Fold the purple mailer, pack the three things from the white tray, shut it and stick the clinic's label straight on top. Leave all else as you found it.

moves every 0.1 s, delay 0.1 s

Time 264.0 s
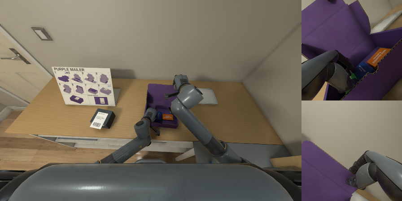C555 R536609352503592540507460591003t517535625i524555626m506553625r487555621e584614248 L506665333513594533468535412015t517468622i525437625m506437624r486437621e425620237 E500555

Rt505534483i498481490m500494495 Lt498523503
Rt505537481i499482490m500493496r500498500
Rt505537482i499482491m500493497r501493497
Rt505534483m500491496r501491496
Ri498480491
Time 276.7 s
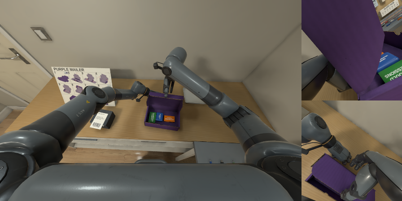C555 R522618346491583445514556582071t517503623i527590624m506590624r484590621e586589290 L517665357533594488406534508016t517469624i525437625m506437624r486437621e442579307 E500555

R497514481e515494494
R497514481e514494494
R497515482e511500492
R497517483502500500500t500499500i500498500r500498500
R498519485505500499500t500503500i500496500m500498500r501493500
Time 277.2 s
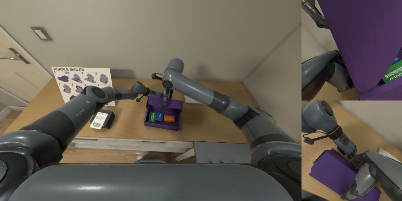C555 R521625336491583445515555582071t517503624i527590624m506590624r484590621e593586287 L517665357533594488406534508016t517469624i525437625m506437624r486437621e442579307 E500555

R498520486507500499500t500506500i500495500
R499521490509500499500i500498500
R499525491510500498500i500498501m500498501
R499525492511500498500
R499522493512500498500t501506501
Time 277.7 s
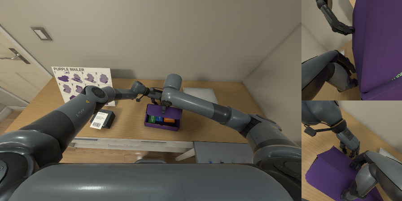C555 R520635331493591459516542590070t516501624i527586624m506589624r484583621e597590281 L517664358533594488406534508016t517469624i525437625m506437624r486437621e442579307 E500555

R499520492513500498500t501505501i500501500e503511482
R500519492513500497500t501505501m500501500e502512482
R500518492513500497500t501508501i500501500m500501500
R500516494511500498500t501512501i500498500m500500501
R500511498506501499500
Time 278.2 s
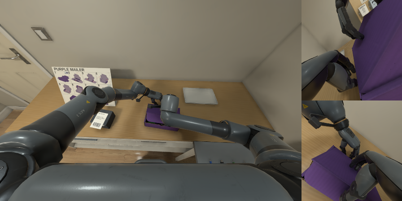C555 R519644327498599484516516597075t516496623i527586625m506589624r484583621e599595273 L517665358533594488406534508016t517469624i525437625m506437624r486437621e442579307 E500555

R501507500
hold
Rm500498500
R501504502498500500500
R502504505
R502503509
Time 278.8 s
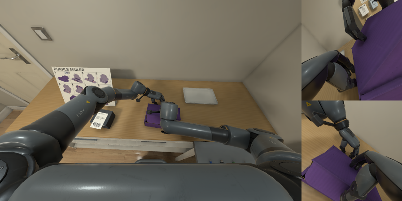C555 R519646326499600491517509598074t516498623i527587625m506590624r484583621e599596271 L517664358533594488406534508016t517469624i525437625m506437624r486437621e442579307 E500555

R502503510
R502503509
hold
hold
R502503503t501511501
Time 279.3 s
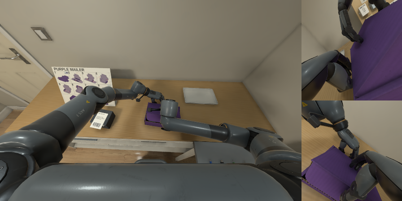C555 R519645329498600491517510598073t516498623i527586625m506589624r484583621e599596272 L517664358533594488406534508016t517469624i525437625m506437624r486437621e442579307 E500555

Rt501510501
Ri500499500
R502503506t501509501
R503503508
R503503510t500508501
R503503509i500501500
R502502507t500508501m500501500
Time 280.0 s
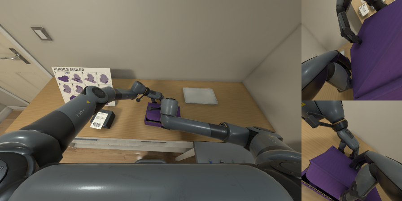C555 R520646331498599490517511598074t517497623i527585625m506588624r484583621e599595272 L517664358533594488406534508016t517469624i525437625m506437624r486437621e442579307 E500555

Li500499500
Rt501510501
Rt501511501i500499500m500499500
Rt501512501
R502503503504500499500
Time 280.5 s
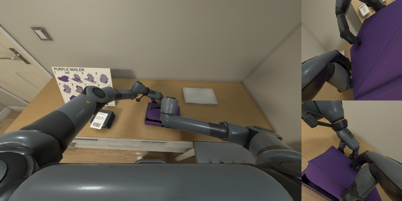C555 R520646331498599489517511598075t516496623i527586625m506589624r484583621e598595272 L516664358533594488406534508016t517469624i525437625m506437624r486437621e442579307 E500555

R501506501507500499500t501510501
R501509499510501498500t500508501i500501500
R501511497513501497500t500507501m500501500
R501512497514501497500t500506501e501505492
R501512498514500498500i500501500e500504493
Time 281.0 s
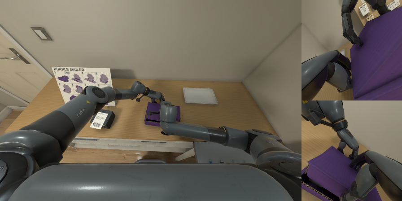C555 R519649330501600502517498599074t516497623i527586625m506588624r484583621e599597269 L516664358533594488406534508016t517469624i525437625m506437624r486437621e442579307 E500555

R501510500512500498500e499504493
R501508500510501498500t501509501i500499500e498504495
R501506501508500499500t501512501i500498500m500499500e499503497
R501504502505500499500t501509501i500503500m500501501r499507500
R501501503t501510501
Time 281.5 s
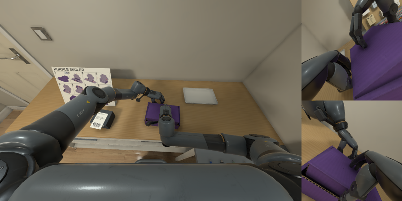C555 R519654328504598521516479596074t516497623i527586625m506589624r484583621e599599266 L516664358533594488406534507016t517469624i525437625m506437624r486437621e442579307 E500555

Rt501510501i500505500
Rt501512501i500502500
R500500500500500500500t501513501 L500500500500500500500
Rt501514501
Rm500499499
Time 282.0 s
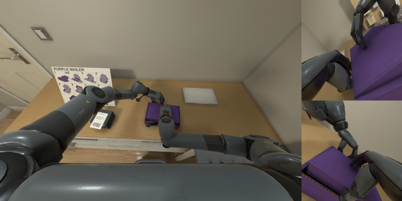C555 R519654327504598522516478596075t517499623i528590625m506591625r484590621e599600265 L516664358533594488406534507016t517469624i525437625m506437624r486437621e442579307 E500555

Rt501512500
Rt501512500m500497499
Rt501512500m500497500
Ri500499500
Rm500496500
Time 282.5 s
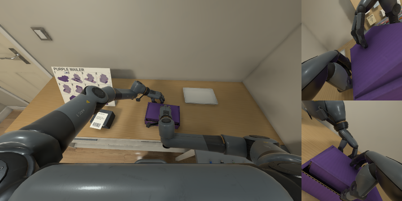C555 R519654327504598521516478596071t517503623i528590625m506592624r484590621e599600265 L516664358533594488406534507016t517469624i525437625m506437624r486437621e442579307 E500555

Rt501510501
R501500506502501500500m500495501
R502501509
R502500508502501500500
Rt501512501
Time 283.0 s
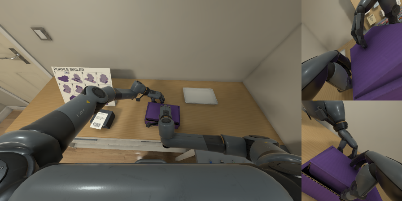C555 R519654328504597523516477596071t517502623i527590625m506589625r484590621e598600265 L516664359533594488406533507016t517469624i525437625m506437624r486437621e442579307 E500555

R502501505
hold
R502501504t501510501i500503500m500502500r500503500
R504501500t501504502i501508500m500509500r499508500
R506500497500500499500t501500502i501510500m500514500r499510500
R505499499t501499501
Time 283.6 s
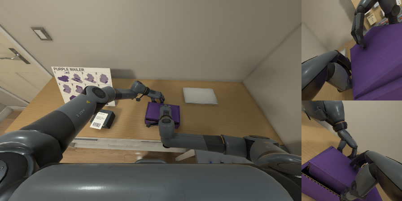C555 R520654328504597524517476596075t517501624i528593625m506591625r483593621e599600265 L516664359533594488406533507016t517469624i525437625m506437624r486437621e442579307 E500555

R503499502499500500500t501499500m500505499
R502500502i500501500
R501500500499500500500t500501500m500499500
R500501499499500500500
R500501498499500500500t499501500
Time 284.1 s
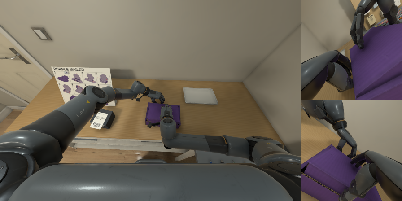C555 R521654327504598521516478596090t518495624i529601625m506602624r483601621e600599264 L516664358533594488406534507016t517469624i525437625m506437624r486437621e442579307 E500555

R500502497499500500500
R500503497499500500500
R500505497t500499500
R499506497t500497500
R499508497
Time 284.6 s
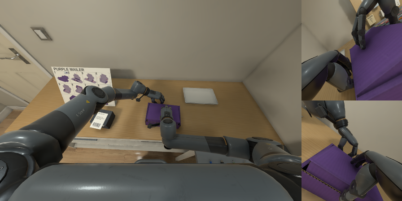C555 R521655325503598520516480597090t517496624i529601624m506602624r483601621e600599263 L516664358533594488406534507016t517469624i525437625m506437624r486437621e442579307 E500555

R500508498t500498500
R500508499m500497501e500499502
R500508499
R500507499m500496500 Li500501500
R500505499m500496500
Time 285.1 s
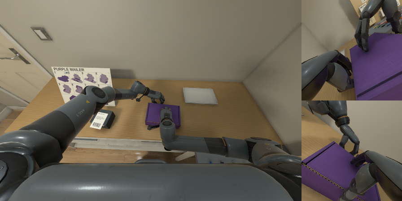C555 R520658325504598520516479596093t517493624i529601624m506603624r483601621e599600263 L516664358533594488406534507016t517469624i525436625m506437624r486437621e442579307 E500555

Rm500495500
Rm500494501
Rm500493501
Rm500493502
hold
Rm500492502
L499499502t500503500i500498500m500498500r500498500
Rm500491501 L493494509500499500500t500507500i501492500m500493500r499493500
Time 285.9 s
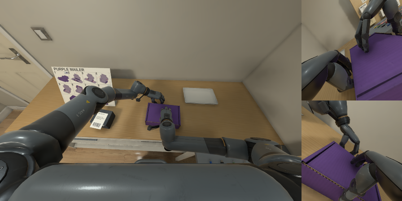C555 R520658325504598521516478596093t517492624i529601624m506603624r483601621e599600263 L516664358533594488406534507016t517469624i525437625m506437624r486437621e442579307 E500555

L484487516500498500500
Rm500491501 L471478516i500495500
Rm500490501 L460472512i500499500
Rm500490502 L453468508
L451468503500499500500
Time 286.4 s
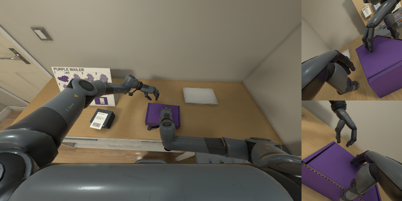C555 R520658325504598521516478596093t517492624i529601625m506603624r483601621e599600263 L502654365533594489406533506030t517476624i526430625m506430624r485430621e433572309 E500555

L454470492500494500500
Rm500490501 L461473479501489500500
Rm500490501 L472480465502484500500e431477464
L483487455502480500500e434494452
Rm500489501 L489490452502478500500e444503447
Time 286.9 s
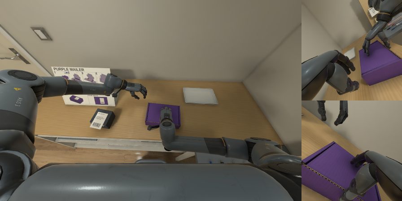C555 R521658325504598522516478596093t517492624i529601625m506602625r483601621e599600263 L482641355533594498406533488030t517476624i526430625m506430624r485430621e402555301 E500555

L491490453503478500500
L491491454503479500500
L490493458502481499500
L488495465502484499500
L486497469503486499500
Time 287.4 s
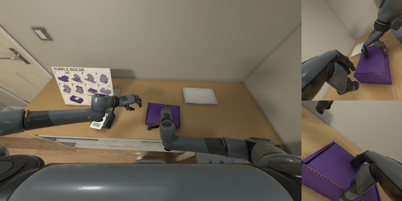C555 R521658325504598521516478596093t517492624i529601625m506602625r483601621e599600263 L476636332531594515418534454030t517476624i526430625m506430624r485430621e378559270 E500555

Rm500489501 L485497471503487499500e490517445
Rm500489501 L481499476503488498500e494513447
L477501481504490497500e499515443
Rm500488501 L474502482504490497500e504516439
L472503482504490497500
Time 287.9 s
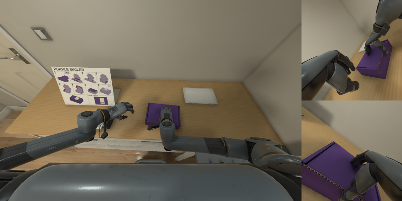C555 R521658325504598521516478596092t517492624i529601625m506601625r483601621e599600263 L465634319528592528431540439030t517476624i526430625m506430624r485430621e372567240 E500555

L468503481505490496500
L463503481506489496500
L458504479506487496500
L452505475507485495500
L446506472508484494500
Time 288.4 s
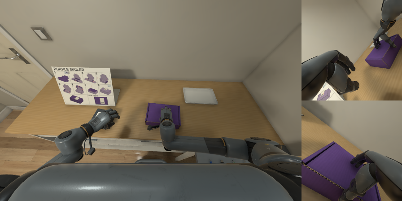C555 R521658325504598521516478596092t517492624i529601625m506601624r483601621e599600263 L445634309527586544448551431030t517476624i526430625m506430624r485430621e385575201 E500555

L445505471509483494500
L445505472509483494500
L446505473509483494500
L453512480508484494500
L467527496506488495500
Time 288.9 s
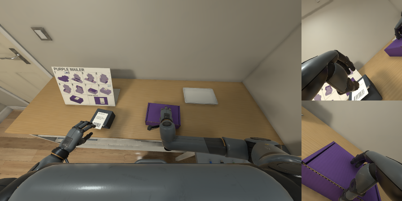C555 R520658325504598521516478596092t517492624i529601625m506601625r483601621e599600263 L415635295518574564476567429030t517476624i526430625m506430624r485430621e417579174 E500555

L483535510504493497500
L495532515
L502522513
L503511506
hold
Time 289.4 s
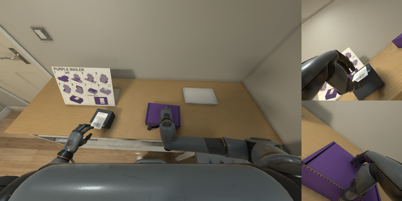C555 R521658325504598522516478596092t517492624i529601625m506600625r483601621e599600263 L409649300515571569485571431030t517476624i526430625m506430624r485430621e424592179 E500555

Rm500491501 L500500500
hold
hold
hold
Rm500491501e496510486
R499505499e491519470
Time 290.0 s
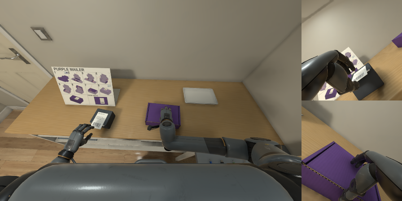C555 R521658325504598522516478596091t517493624i529601625m506600625r483601621e599600263 L408649300515571569485571431030t517476624i526430625m506430624r485430621e424592180 E500555

Rm500492501e487523462
Re484522461
Rm500493501e480521460
R499505499e476519460
Re473517460
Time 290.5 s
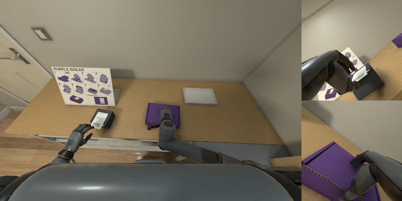C555 R520658325504598521516479596091t517492624i529601625m506600625r483601621e592611245 L408649300515571569485571431030t517476624i526430625m506430624r485430621e424592180 E500555

Rm500493501e470514461
R500504499e466512462
Rm500494501e463509463
Re460506466
R500503500t500503500i500496500m500494500r500496500e460503470 L500501501
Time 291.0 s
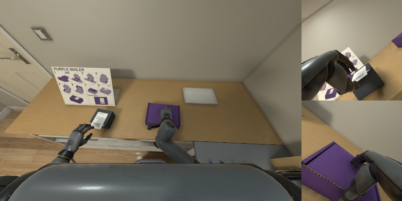C555 R520658325504598520516479596091t517492624i529601625m506600625r483601621e575618225 L408649300515571569485571431030t517476624i526430625m506430624r485430621e424592180 E500555

R500492501499500500500t500509500i499491500m500491500r501491500e473501482 L501507508500499500500
R502480502500499500500t500512500i499488500m500488500r501487500e491500494 L501512516
R509471505501494499500t500503500i499488500m500488500r501487500e509499501 L502512519
R516472506500488499500t500494500i499488500m500488500r501487500e523497505 L502511517
R523481506498482498500i499488500m500488500r501488500 L503508515
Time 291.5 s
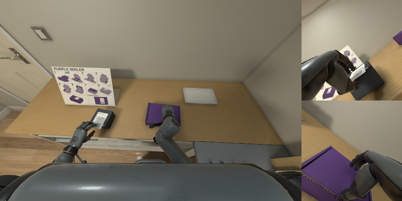C555 R523649326503598521510479597069t517501624i527586625m506586625r484586621e566618217 L409654306515571569485571431030t517476624i526430625m506430624r485430621e423597184 E500555

R528491505497477498500i499488500m500488500r501488500 L503506513
R530495506496475498500t500500499i500496500m500496500r500495500 L502503508
R530495507496475498500t500512501i500498499m500500499r500497500
R529495506496475498500t500501500i500498500m500497500r500498500
R529496505496475498500t500504500i500496500m500495500r500496500
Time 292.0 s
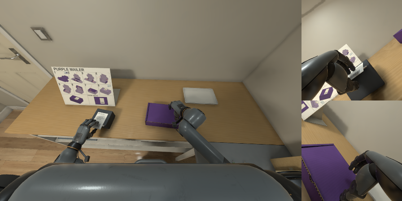C555 R538645329499599515467485593058t517500624i526575624m506576624r485574621e592610223 L410656311515571569485571431030t517476624i526430625m506430624r485430621e422600188 E500555

R529496506496475498500t500506499
R530496506496475498500t500509499i500497500
R530496506495475498500t500510500
R530497507495475498500t500512500
R531496508496476498500t500514500
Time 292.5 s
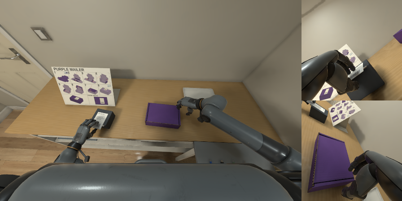C555 R553642332499600507427494568044t517510624i526571624m506570625r485570621e618584237 L410656310515571569485571431030t517476624i526430625m506430624r485430621e422600188 E500555

R531496507496476498500t500506500i500497500m500498500
R526496505496479499500t501517497i499490498m500494499
R520497504496483499500t500504500i500500501m500500501
R511499502497490499500t500509499i500498500m500499500
R504500501t499497501i500506501m500503500
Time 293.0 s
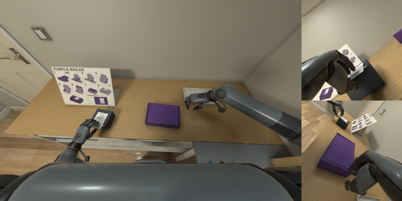C555 R567640335500600501407499536024t517526623i525566624m506568625r485570621e623569248 L410656310515571569485571431030t517476624i526430625m506430624r485430621e422600188 E500555

hold
R500500500500500500500
Ri500501500
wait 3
L500499500t500494500i500505500m500505500r501506500
L499498500
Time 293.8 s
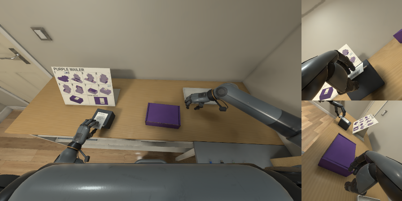C555 R567640335500600500406500535030t516524623i526570625m506570624r485570621e623570249 L410656310515571569485571431030t517476624i526430625m506430624r485430621e422600188 E500555

L499497499t500494500i500505500m500505500r501506500
L500497500t500495500i499505500m500505500r501506500
L500497500t500495500i500505500m500505500r501506500
L500497500t500495500i499505500m500505500r501506499
L500497500t500495500i499506500m500505500r501506499
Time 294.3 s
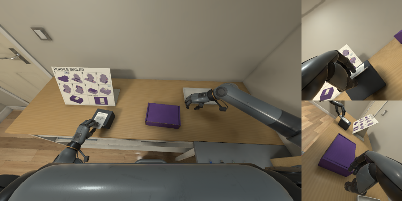C555 R567640335500600500406500535030t516524623i526570625m506570624r485570621e623570249 L410655310515571569485571431014t517468624i525438625m506438625r486439622e422600188 E500555

L500497500t500495500i499506500m500505500r501506500
L500497500t500495500i499506500m500505500
L500497500t500495500i499506500m500505500r500504500
L500497500t500495500m500505500
L500498500t500496498i500503498m500500499r500504500
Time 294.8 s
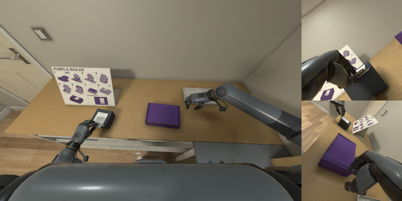C555 R567640335500600500406500535030t516524623i526570625m506570624r485570621e623570249 L410653310515571569485571431000t517462624i524445626m506445625r487447621e422599187 E500555

Lt501492496i500504497m500500498r500501499
Lt502489495i500506497m500501498r500502499
Lr500502499
Lt501491497r500501500
hold
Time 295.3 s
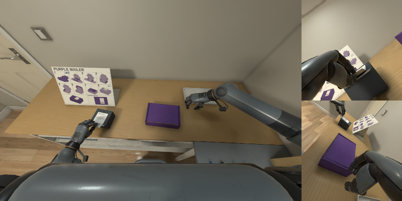C555 R567640335500600500406500535030t516524623i526570625m506570624r485570621e623570249 L410652310515571569485571431000t517460623i524446625m506445624r487449621e421599187 E500555

Lr500502499
L500498500
L500489500
L500480501
L500476501
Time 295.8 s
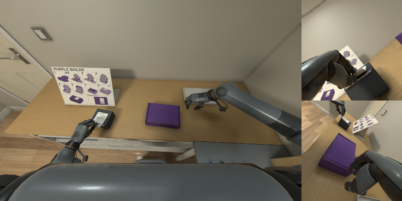C555 R567640335500600500406500535030t516524623i526570625m506570624r485570621e623570249 L410650311515571569485571431000t517459623i524446625m506445624r487450620e421598186 E500555

L501473502
L501468502
L503463502500501499500
L513465504499502500500
L526470508499504501500
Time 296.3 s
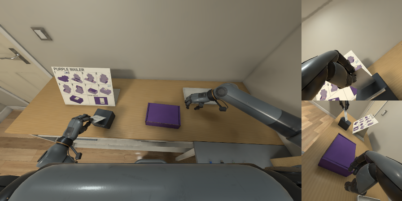C555 R567640335500600500406500535030t516524623i526570625m506570624r485570621e623570249 L410634311516571569485570431000t516459623i524447625m506445624r487451620e416591182 E500555

L541479514498506501500m500503499
L552488519496507501500
L556493521496507502500
L557493520496508502500
L557493520495508501500
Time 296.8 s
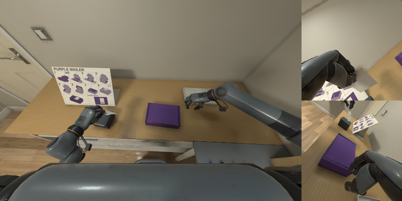C555 R567640335500600500406500535030t516524623i526570625m506570624r485570621e623570249 L433625319521575563476566429000t516459623i524447625m506445624r487451620e405589187 E500555

L557493519495508501500
L558493518497506501500e473512556
L559495516498504501500e487519556
L559497512499501500500e510531545
L561500506501498499500e533540529
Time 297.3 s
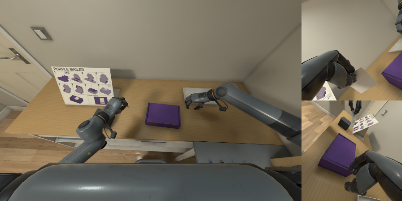C555 R567640335500600500406500535030t516524623i526570625m506570624r485570621e623570249 L465621328525580554466560427000t516459623i524447625m506445624r487451620e391595214 E500555

L563502500503494499500e554545512
L563503497504491499500e569541499
L563504496505490498500t502493498m500504498e575532494
L563504496506490498500e571521496
L562504497505490498500e553515513
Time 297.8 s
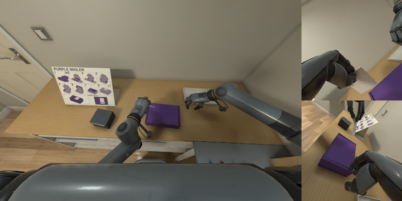C555 R567640335500600500406500535030t516524623i526570625m506570624r485570621e623570250 L498623329519577561476564427000t517459623i524447625m506445624r487451620e421616220 E500555

L558503497505491498500e534511534
L545503498505493498500e525507532
L531502498503495499500e522503518
L516501498501497499500
hold
